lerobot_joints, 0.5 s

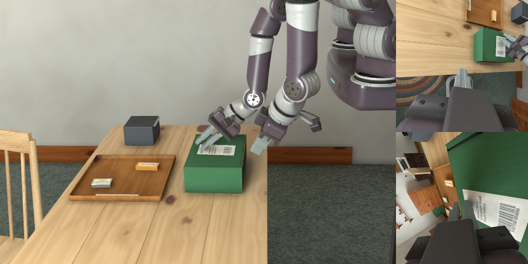R joints -30 51 45 76 38 -41 83, 530 -19 891, 74 -3 -67, -67 3 -74, 14. L joints 41 39 8 134 101 34 -150, 361 288 1003, 43 -36 -83, -20 -93 30, 0. Torso joints 827. Base. Camera 373 1487 1520, 10 -93 -36, -99 -9 -5
{"right_j1.pos": -30.2, "right_j2.pos": 50.9, "right_j3.pos": 45.0, "right_j4.pos": 75.8, "right_j5.pos": 37.7, "right_j6.pos": -41.1, "right_j7.pos": 83.0, "right_grip.pos": 15, "left_j1.pos": 41.2, "left_j2.pos": 38.9, "left_j3.pos": 8.5, "left_j4.pos": 133.7, "left_j5.pos": 100.9, "left_j6.pos": 34.3, "left_j7.pos": -149.7, "left_grip.pos": 0, "t1.pos": 827.0, "forward.pos": 0.0, "left.pos": 0.0, "turn_left.pos": 0.0}

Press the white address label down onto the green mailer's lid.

{"right_j1.pos": -33.8, "right_j2.pos": 48.3, "right_j3.pos": 49.1, "right_j4.pos": 79.5, "right_j5.pos": 38.0, "right_j6.pos": -45.4, "right_j7.pos": 87.6, "right_grip.pos": 15, "left_j1.pos": 41.1, "left_j2.pos": 38.9, "left_j3.pos": 8.5, "left_j4.pos": 133.7, "left_j5.pos": 100.9, "left_j6.pos": 34.3, "left_j7.pos": -149.6, "left_grip.pos": 0, "t1.pos": 827.0, "forward.pos": -0.1, "left.pos": 0.1, "turn_left.pos": 0.0}
